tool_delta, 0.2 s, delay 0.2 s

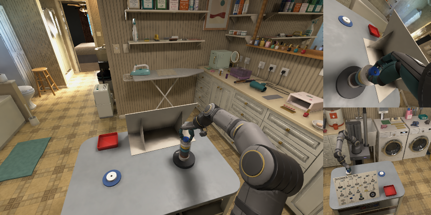R 125 516 551, 2 100 0, -83 2 55, 23, tips 14 21 105, 18 57 106, 3 57 105. Base. Camera 1537, 0 51 86, 100 0 0

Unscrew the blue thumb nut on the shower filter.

R498500499498500408486t500504499i500498499m500499499 B500500500
